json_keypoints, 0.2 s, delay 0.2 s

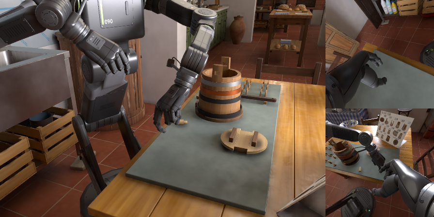R 384 -203 1102, -39 48 -79, 89 41 -19, 39, tips 15 10 125, 15 83 126, 6 43 74, -10 40 66, -21 39 60. L 482 -80 903, -1 11 -99, 8 99 11, 43, tips 15 -18 124, 24 -75 125, 6 -76 125, -10 -40 66, -21 -39 60. Base. Camera 1081 -592 1315, -71 57 -41, 64 77 -2
{"right": {"points": [430.5, -260.6, 1196.5, 358.1, -215.2, 1107.3, 410.4, -191.3, 1096.3], "thumb": [14.9, 9.7, 124.5], "index": [14.9, 83.2, 125.9], "middle": [6.3, 43.3, 74.0], "ring": [-9.5, 40.3, 65.8], "little": [-21.3, 38.7, 59.5]}, "left": {"points": [483.0, -93.0, 1022.3, 484.1, -48.9, 906.4, 479.3, -111.1, 899.7], "thumb": [15.3, -17.7, 124.5], "index": [24.0, -75.0, 125.2], "middle": [6.2, -75.9, 125.0], "ring": [-9.9, -40.4, 66.2], "little": [-21.3, -38.7, 59.9]}, "base": [0.0, 0.0, 0.000]}

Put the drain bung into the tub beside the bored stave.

{"right": {"points": [430.5, -260.7, 1196.5, 358.0, -215.4, 1107.3, 410.5, -191.3, 1096.3], "thumb": [14.9, 9.4, 124.5], "index": [14.9, 83.4, 125.9], "middle": [6.3, 43.8, 74.4], "ring": [-10.1, 40.0, 66.1], "little": [-20.8, 39.3, 58.7]}, "left": {"points": [461.8, -76.4, 1024.2, 472.7, -30.3, 910.2, 451.6, -83.4, 901.4], "thumb": [15.2, -19.4, 124.0], "index": [23.3, -74.1, 125.7], "middle": [6.2, -75.4, 125.4], "ring": [-9.9, -40.2, 66.6], "little": [-21.5, -39.4, 59.8]}, "base": [-0.2, 0.0, 0.000]}
